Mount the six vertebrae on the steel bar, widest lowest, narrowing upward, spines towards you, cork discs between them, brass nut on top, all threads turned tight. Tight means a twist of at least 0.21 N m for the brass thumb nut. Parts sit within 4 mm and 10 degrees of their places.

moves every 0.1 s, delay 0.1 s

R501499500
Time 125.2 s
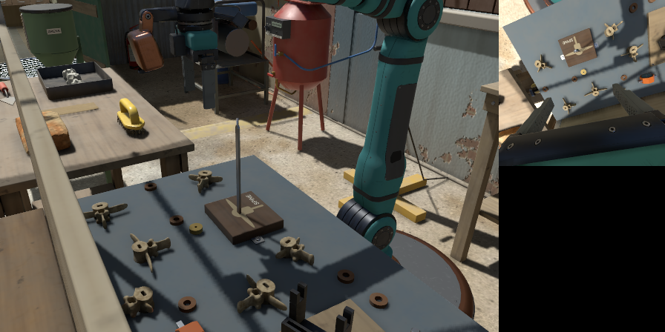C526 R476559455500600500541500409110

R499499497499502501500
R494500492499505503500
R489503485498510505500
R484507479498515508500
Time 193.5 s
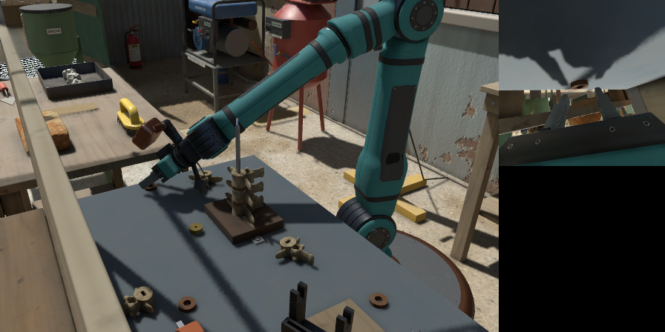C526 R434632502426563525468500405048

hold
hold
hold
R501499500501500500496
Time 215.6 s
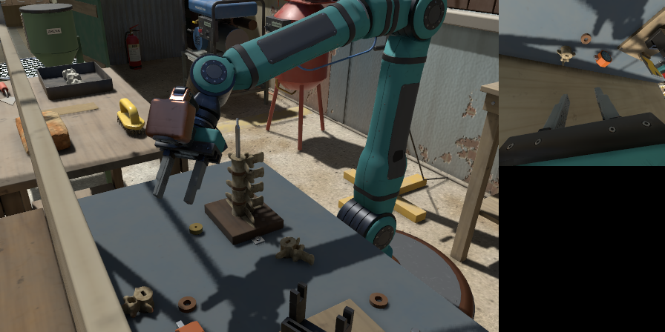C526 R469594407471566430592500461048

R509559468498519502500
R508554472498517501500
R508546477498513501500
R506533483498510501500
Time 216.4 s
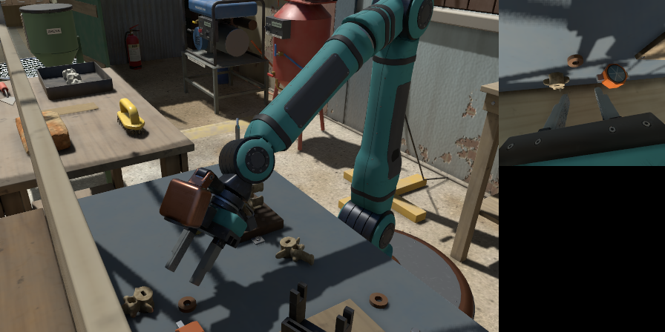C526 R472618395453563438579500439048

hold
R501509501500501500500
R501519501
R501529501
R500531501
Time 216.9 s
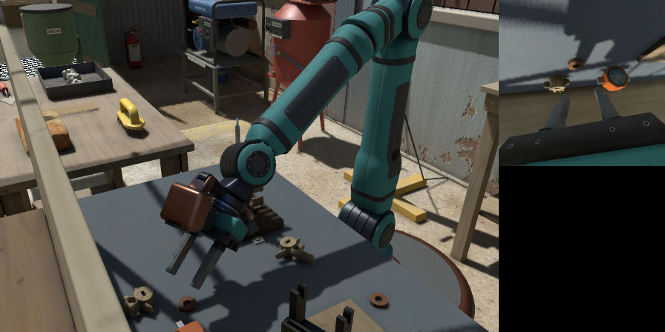C526 R472622395452563439579500439048

R500530501
R500524501
R501517501
R501511501
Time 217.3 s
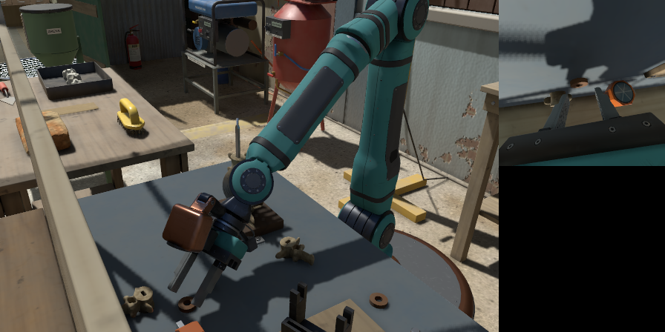C526 R472632395452563439579500439048

R501506501
hold
hold
hold
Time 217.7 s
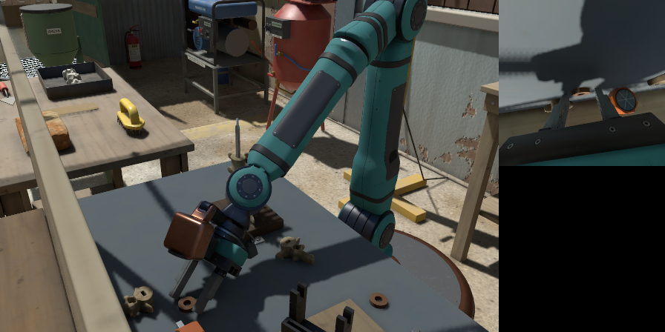C526 R472634395452563439579500439048

hold
R500498500500500500496
hold
R501498501500500500496
R501499501
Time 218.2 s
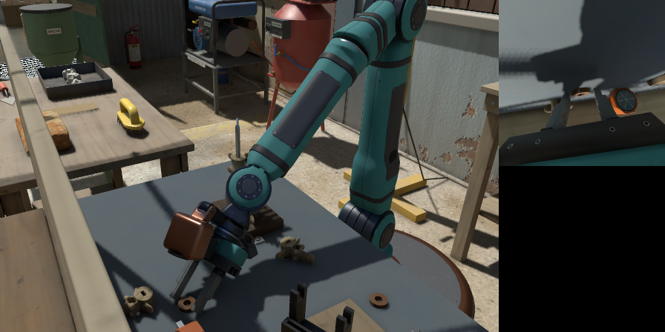C526 R472634395452563439579500439040

R501499501500500500496
hold
R500498501500500500496
hold
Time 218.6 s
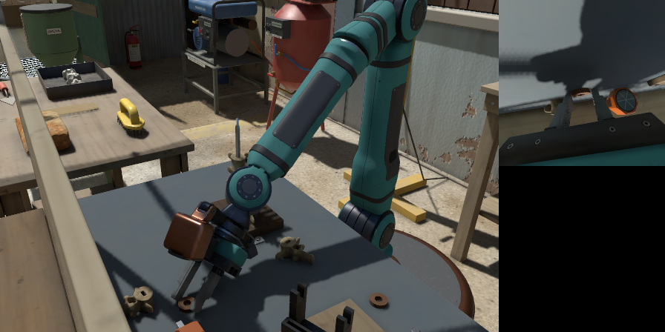C526 R472634395452563439579500439032

R501498501500500500496
hold
R501499500500500500496
hold
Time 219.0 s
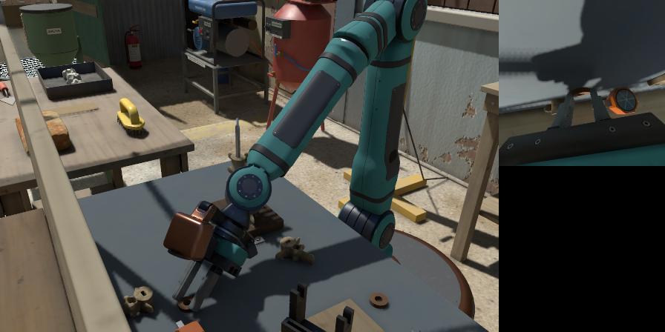C526 R472634395452563439579500439030

R500499500500500500496
R500499501500500500505
hold
hold
R501490501
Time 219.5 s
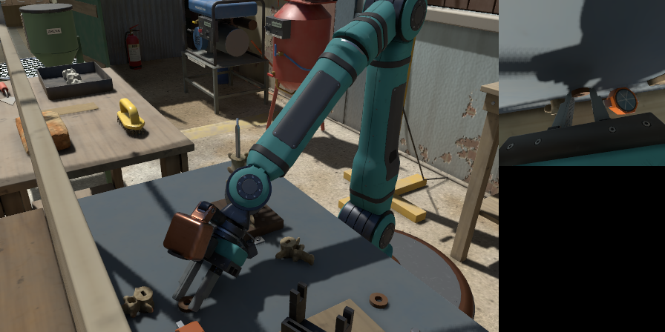C526 R472634395452563439579500439029

R501481502500501500500
R503472505500503500500
R504467509500505500500
R505463514500507500500
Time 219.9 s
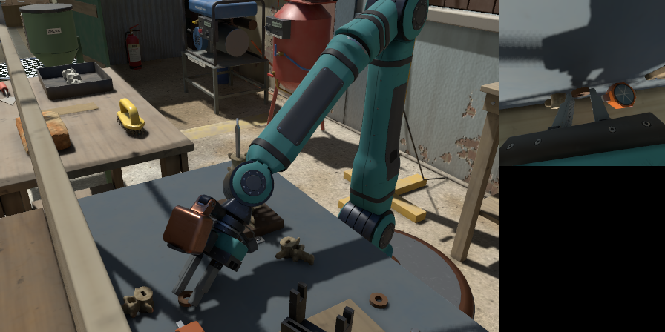C526 R472629395452563440578500437029

R506459519500508500500
R508453525500510501500
R510448531500512501500
R512445536500514501500
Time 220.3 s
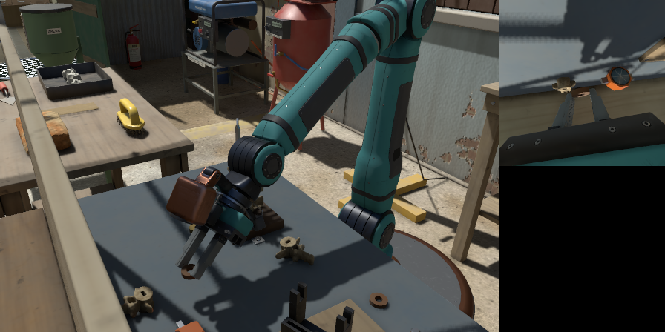C526 R474615401446563444572500431029

R512444539500515500500
R512445542500516500500
R513446543500517500500
R514448545500517500500
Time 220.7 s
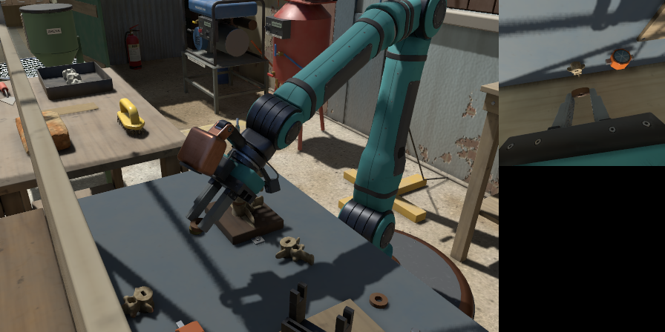C526 R478598414438563454560500420029

R515449546500517501500
R516451548500516501500
R517454549500516500500
R518456551500515500500
